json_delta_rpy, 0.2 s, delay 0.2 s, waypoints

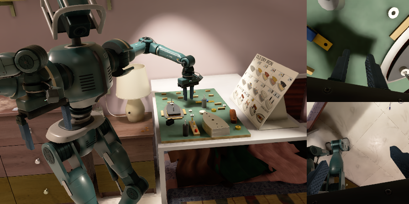R 307 -370 275, 0 0 -100, 0 -100 0, 110. L 280 512 63, 0 0 -100, -50 -87 0, 29. Base. Camera 901 -714 603, -53 76 -38, 83 56 -6

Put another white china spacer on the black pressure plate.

{"right": {"position": {"x": 0.1, "y": -0.1, "z": 0.0}}, "left": {"position": {"x": 34.7, "y": -54.0, "z": 29.3}, "rotation": {"roll": -0.3, "pitch": 0.1, "yaw": 15.6}}}
